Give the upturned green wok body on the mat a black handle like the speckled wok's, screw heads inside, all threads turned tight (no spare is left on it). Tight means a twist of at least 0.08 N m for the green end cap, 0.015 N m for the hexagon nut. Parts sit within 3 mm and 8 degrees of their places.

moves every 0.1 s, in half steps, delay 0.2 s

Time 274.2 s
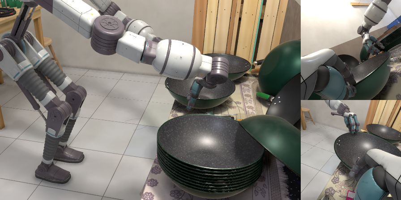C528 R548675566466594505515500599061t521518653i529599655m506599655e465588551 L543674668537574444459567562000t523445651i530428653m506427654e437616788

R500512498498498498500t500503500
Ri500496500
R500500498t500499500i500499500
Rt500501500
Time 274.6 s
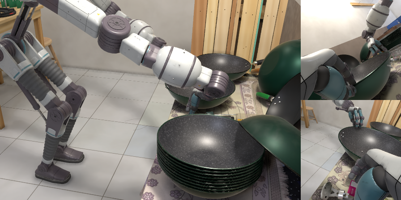C528 R548680565467594505514500599057t521519653i529596655m506596655e467589556 L543674668537574444459567562000t523445651i530428653m506427654e437616788

hold
R502500502
R500500502
R500500502
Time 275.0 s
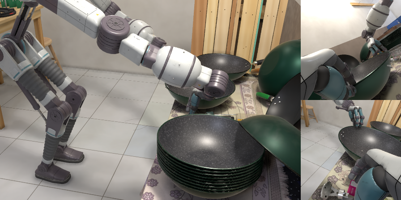C528 R548680565467594504514500599055t522520653i529595655m506596655e467589556 L543674668537574444459567562000t523445651i530428653m506427654e437616788

hold
hold
R492516502i500498500m500499500
R486534503500498500500t500504500i500495500m500496500
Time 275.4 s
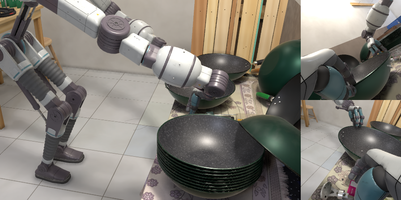C528 R548680565467594504514500599055t522520653i529595655m506596655e467589556 L543674668537574444459567562000t523445651i530428653m506427654e437616788

R484542503t500505500i500494500m500495500
R487538505500498500500m500495500
R484540503t499500500m500499500
R486538503t500503499i500497499m500499499
